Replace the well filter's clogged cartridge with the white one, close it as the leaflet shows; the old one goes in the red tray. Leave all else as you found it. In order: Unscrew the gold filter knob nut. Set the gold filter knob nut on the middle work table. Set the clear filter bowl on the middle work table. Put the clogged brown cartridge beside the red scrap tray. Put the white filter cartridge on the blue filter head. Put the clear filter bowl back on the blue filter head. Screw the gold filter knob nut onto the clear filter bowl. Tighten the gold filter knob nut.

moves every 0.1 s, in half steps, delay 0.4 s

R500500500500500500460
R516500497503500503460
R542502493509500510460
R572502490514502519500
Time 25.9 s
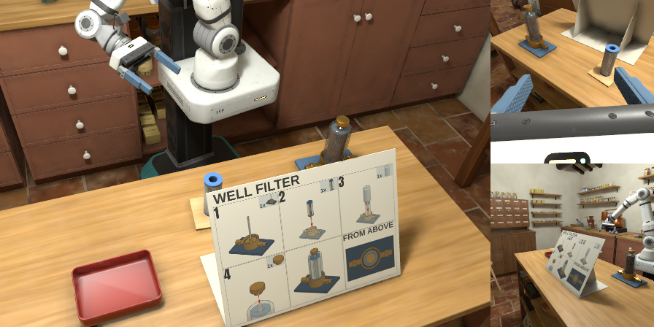C544 R459680510582532452452491413110e467601584

R594504487520504523500
R605504486521504527460
R606504483521504527467
R604502484521504527500
R605502486523504526500
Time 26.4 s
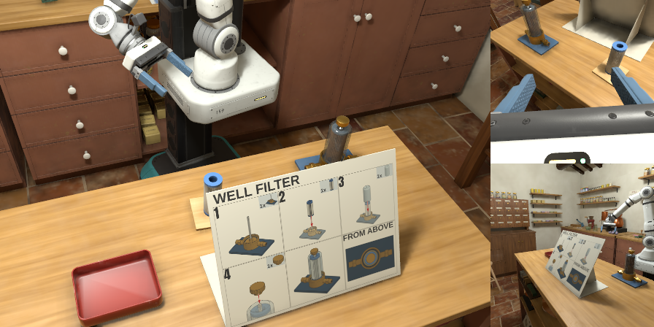C544 R470680508578543454452493412098e474600587

R605500486521506527500
R604500484521506527500
R606500483521506527500
R605500481521506527500
R605500481519506526500
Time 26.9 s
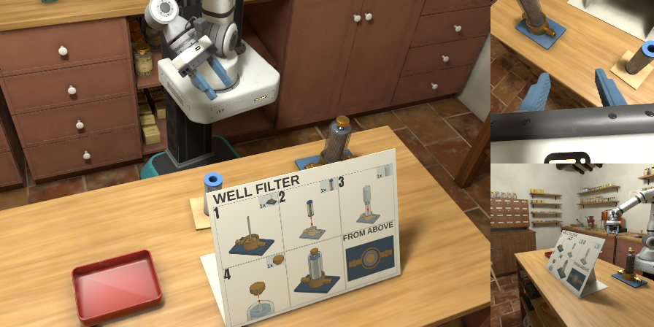C544 R498681504563569464450500413060e488598602

R604500484519506526500
R604500484519506527500
R606498483519508527500
R606498483519508527500
R604498484519506527500
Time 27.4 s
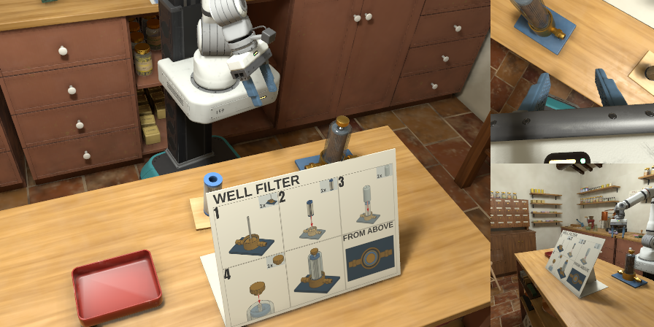C544 R525681500542587475445503416060e487598602

R604498484517506528500
R604498484517508526500
R589498489514508523500
R567498491512504517500
R538498494507502510500
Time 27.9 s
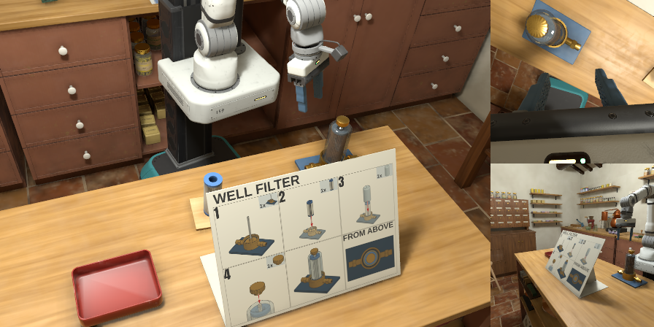C544 R552681496517598490440502420060e496600583

R516500497
hold
hold
R501502502500500500490
R504518505
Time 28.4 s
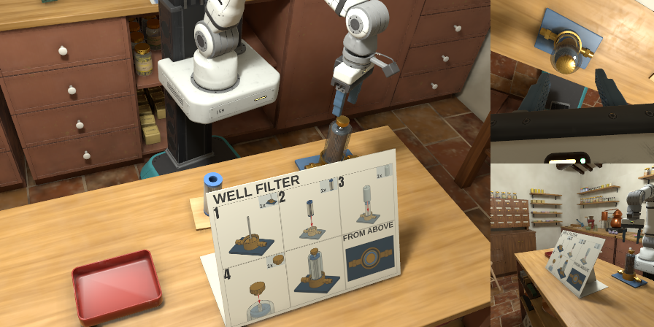C544 R570681494500600500436500423060e513607567

R507534510500498500500
R507546510500496500500
R504550507
R501546504
R501536502
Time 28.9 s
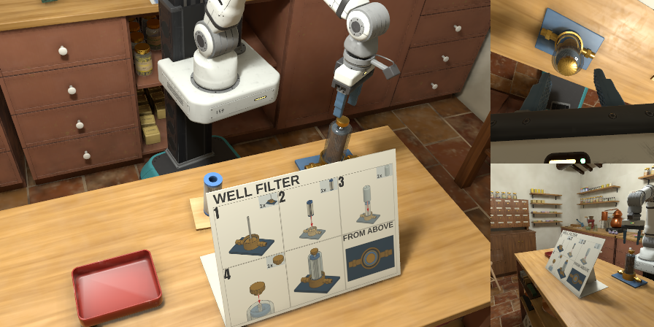C544 R571683495500600500436500423052e514608566

R500520500
R500506500
hold
hold
hold
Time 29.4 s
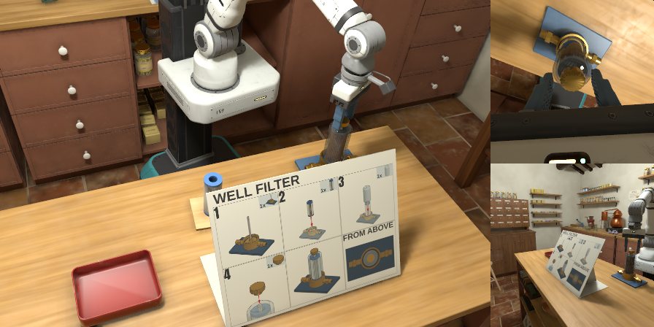C544 R572694496500600500437500422050e515609565

R500500500500500500460
R500500500500500500460
R500500500500500500460
R500498500500500500460
hold
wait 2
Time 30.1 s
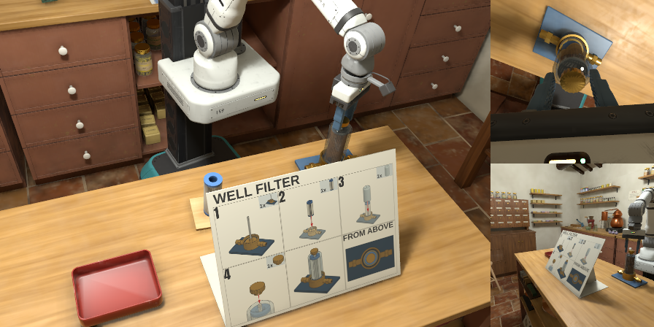C544 R572695496500600500437500422041e516609565

hold
R501498502500454500500
R501498502500406500500
R500498500502386499500
R500498500502384499500
R500498500502384499500
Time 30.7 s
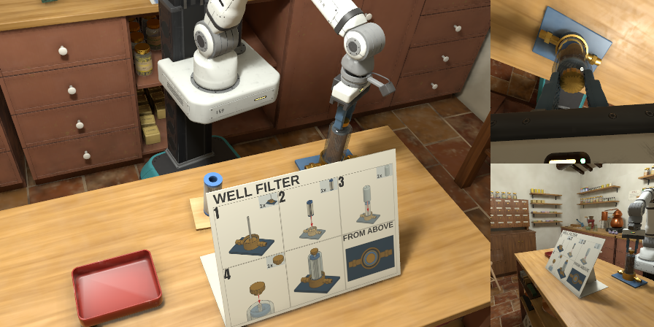C544 R572695496500600500439500421031e516609565

R500498500502384499500
R500498500503384501500
R500498500503384501500
R500498500503384501500
R500498500503384501500
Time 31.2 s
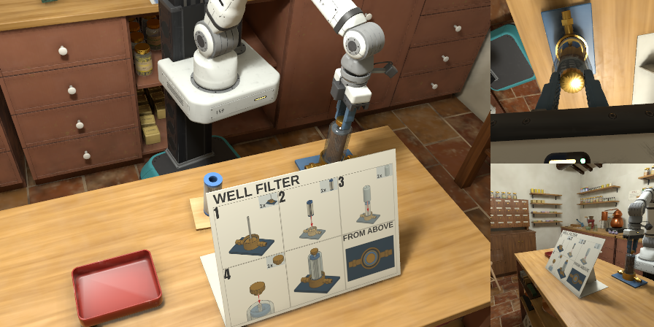C544 R572695496500600499537499407031e515609565

R500498500501384502500
R502498499501384502500
R502498499501386502500
R502498499501386502500
R502498499501384502500
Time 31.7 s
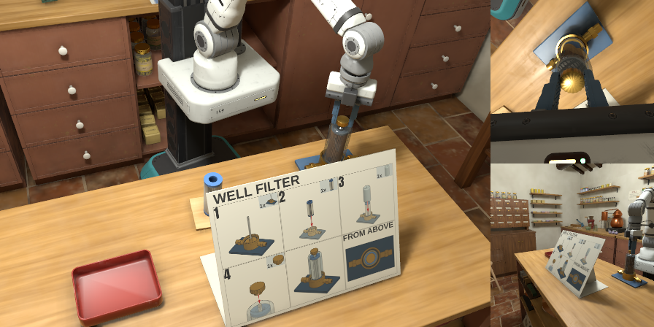C544 R572695496501600500599499485031e515609565

R502498499501384502500
R502498499500384500500
R502498499500384500500
R502498499500384500500
R502498499500384500500
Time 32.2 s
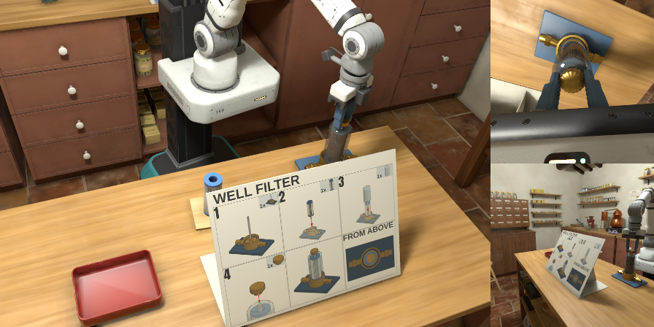C544 R571695496500600500562500578031e515609565

R503498501500384500500
R503498501500384500500
R503498501502384499500
R503498501503384501500
R503498501501384502500
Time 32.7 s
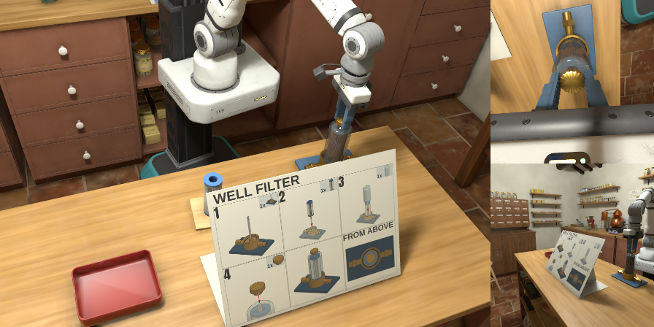C544 R571695496500600500464500593031e515609565

R503498501501384502500
R503498501501384502500
R501498502501392502510
R501498502501430502500
hold
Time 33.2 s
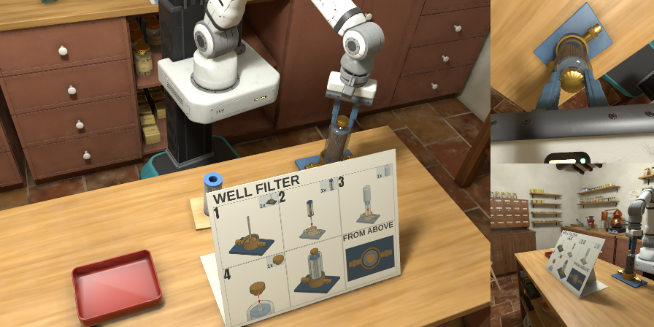C544 R572694496500600500401500515031e515609565

hold
hold
R500500500500500500500
hold
hold
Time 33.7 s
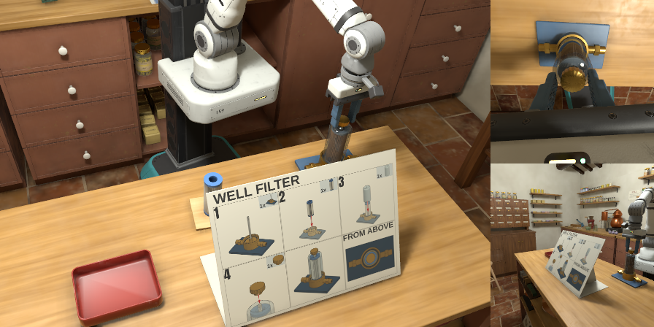C544 R572694496500600500411500454041e515609565

R500500500500546500500
R500500500500594500500
R500500500500614500500
R500498500500616500500
R500498500500616500500
R500500500498616501500
R498500501498616501500
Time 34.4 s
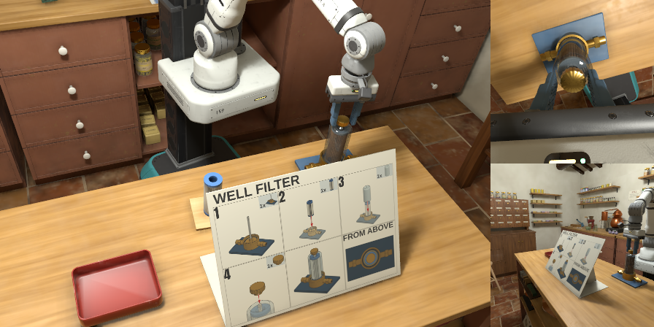C544 R572694496500600500400500495041e515609565

R498498501497616499500
R500498500499616498500
R500500500500616500500
R500502500500616500500
R500500500500614500500
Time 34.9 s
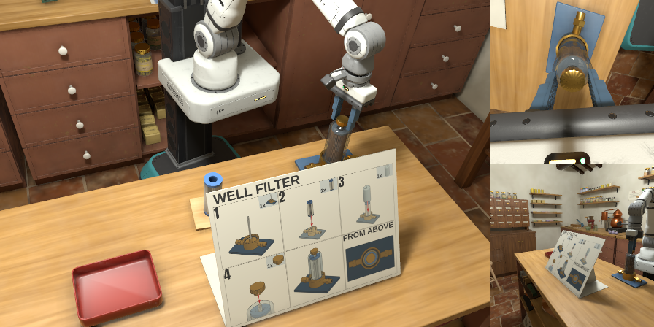C544 R572694496500600500446500584041e516609565

R500498500500614500500
R500500500500616500500
R500500500500616500500
R501498502498616501500
R500498500498616501500
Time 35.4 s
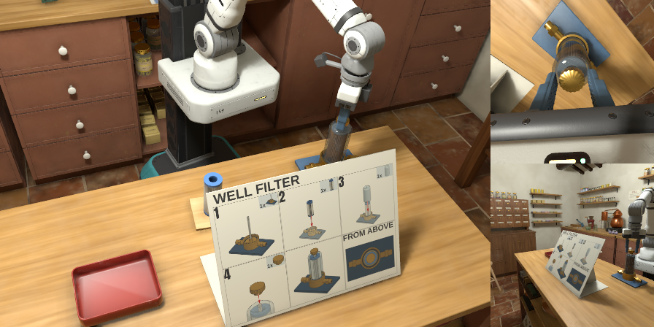C544 R572694496500600500545500589041e515609565

R500500500499616498500
R498500501499616498500
R500500500500616500500
R500500500500616500500
R500500500500616500500
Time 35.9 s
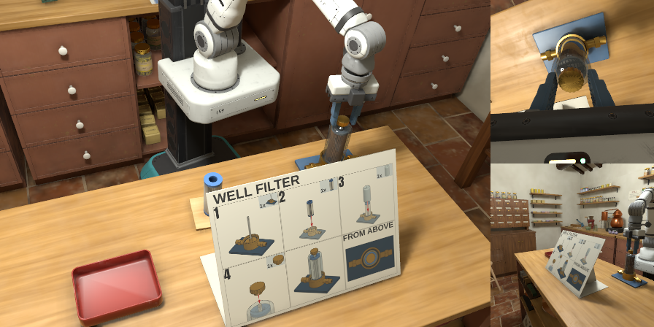C544 R572694496500600500600500505041e516609565

R498498501498616501500
R500498500498608501500
R500500500500568500500
R500500500500526500500
hold
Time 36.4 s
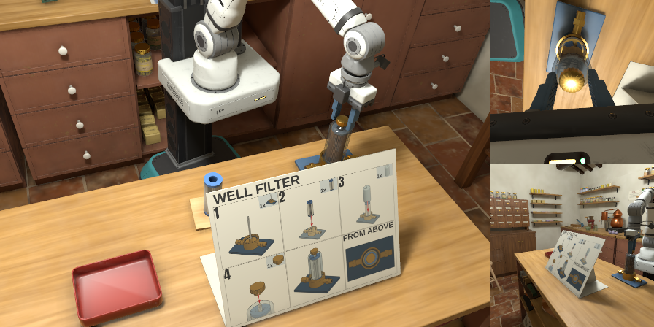C544 R572694496500600500554500416041e515609565

R501500502500500500460
R500500500
hold
hold
hold
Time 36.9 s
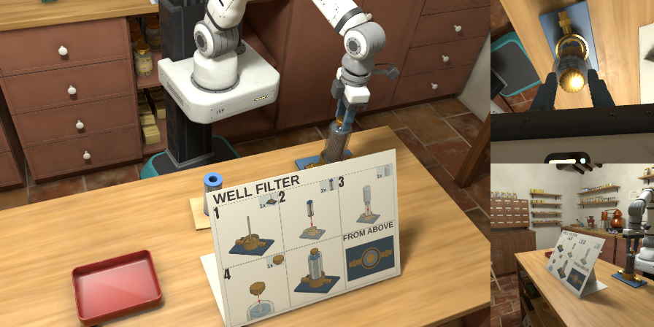C544 R572694496500600500516500401041e516609565

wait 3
R500498500499454498500
R500498500500406500500
R500498500500386500500
R500498500500384500500
R500498500500384500500
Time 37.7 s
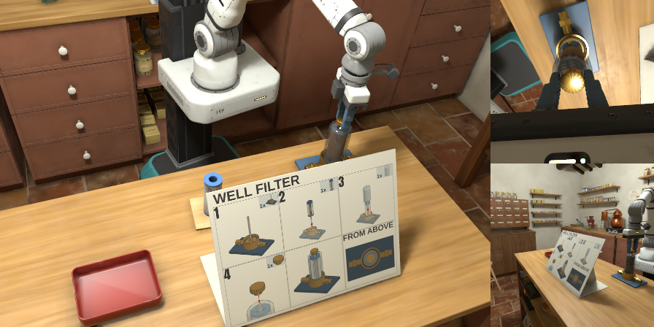C544 R572694496500600501516501401031e516609565

R500498500500384500500
R500498500502384499500
R502498499502384499500
R502498499501384502500
R502498499500384500500
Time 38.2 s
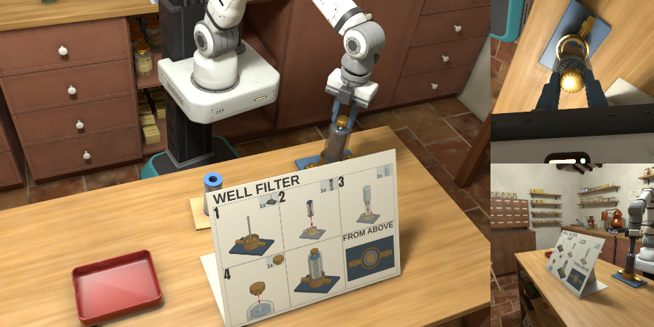C544 R572694496500600500589500455031e515609565

R502498499500384500500
R502498499501384502500
R502498499501384502500
R502498499500384500500
R502498499500384500500
